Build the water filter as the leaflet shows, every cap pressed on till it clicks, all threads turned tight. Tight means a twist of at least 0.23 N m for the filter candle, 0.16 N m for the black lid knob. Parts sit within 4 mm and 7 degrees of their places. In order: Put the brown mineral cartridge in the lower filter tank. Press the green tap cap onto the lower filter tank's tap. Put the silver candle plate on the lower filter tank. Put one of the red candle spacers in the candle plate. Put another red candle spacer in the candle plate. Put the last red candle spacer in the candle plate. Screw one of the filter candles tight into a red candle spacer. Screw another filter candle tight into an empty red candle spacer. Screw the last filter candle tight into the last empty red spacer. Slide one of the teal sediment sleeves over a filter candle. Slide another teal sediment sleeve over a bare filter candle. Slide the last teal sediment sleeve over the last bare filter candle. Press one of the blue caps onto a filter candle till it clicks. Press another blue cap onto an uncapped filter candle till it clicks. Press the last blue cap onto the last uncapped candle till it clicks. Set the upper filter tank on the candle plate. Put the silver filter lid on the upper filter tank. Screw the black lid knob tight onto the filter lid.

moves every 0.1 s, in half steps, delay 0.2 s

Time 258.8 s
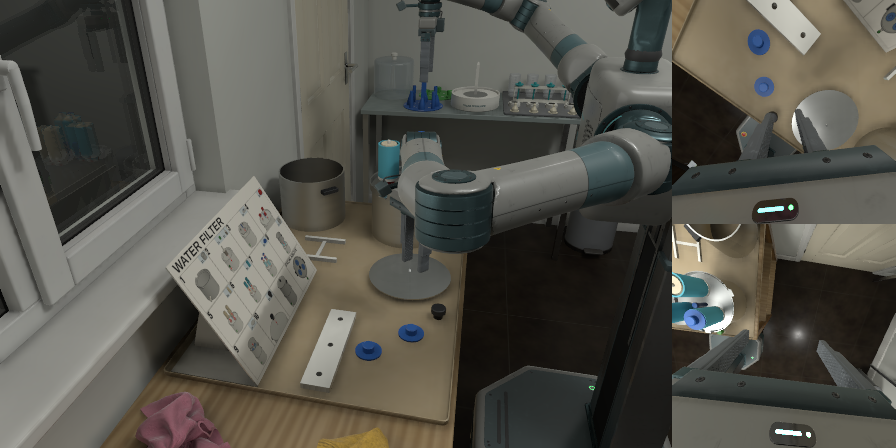C529 R567601663500600500526500596128e647559679 L537665492500600501446499584042e536586410

L491594442
L496584465
L498562484
L501542494
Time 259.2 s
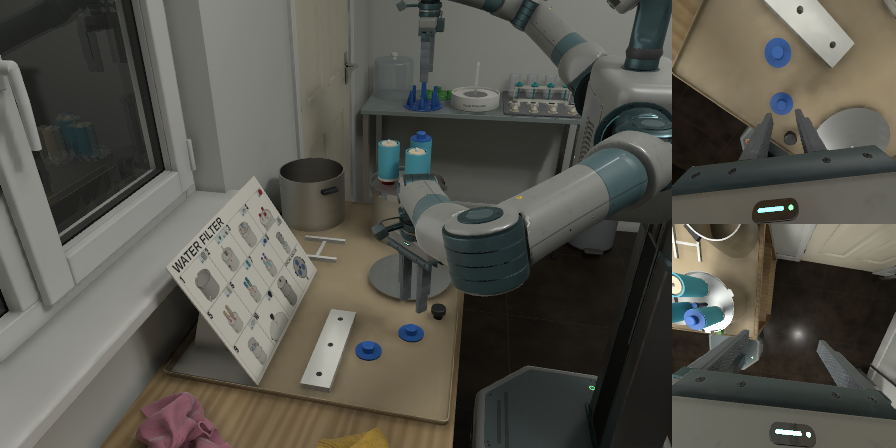C529 R567601663500600500526500596128e647558679 L535681479500600501446500584042e545594397

L502522499
hold
hold
hold
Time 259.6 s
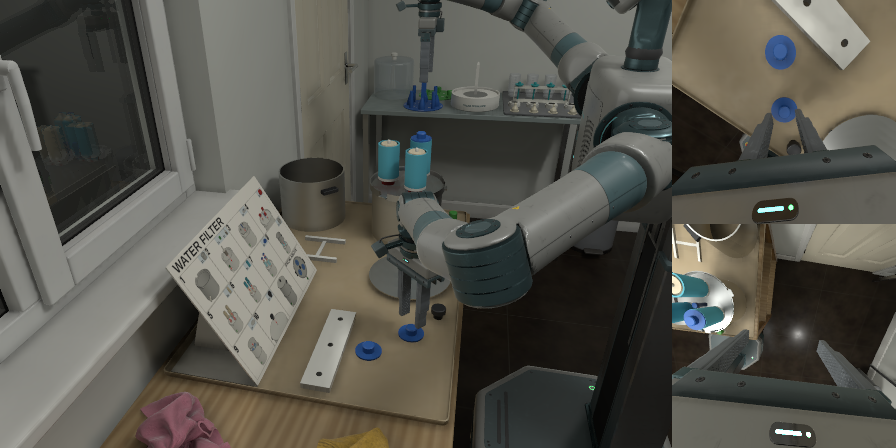C529 R567601663500600500526500596128e647558679 L535688478500600500446500584042e546598396

hold
hold
L503498500
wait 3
L500514500
L500530500
L500542500
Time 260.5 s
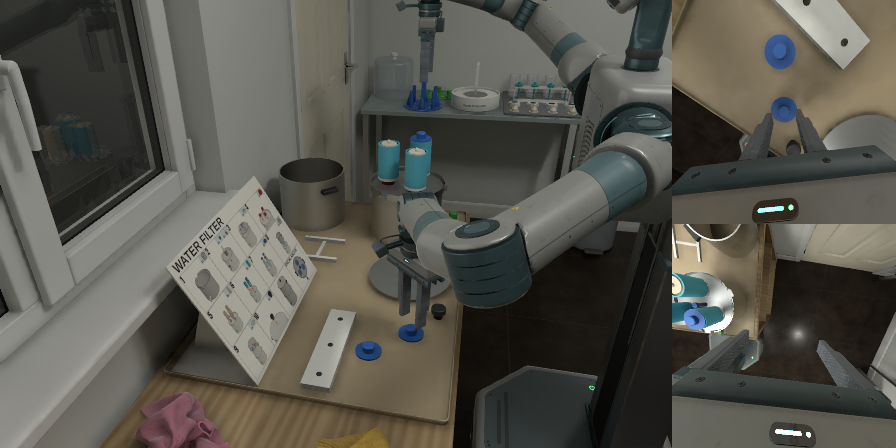C529 R567601663500600500526500596128e647558679 L535688478500600500445500584042e546598396

L500542500
L500534500
L503524500
L502512499
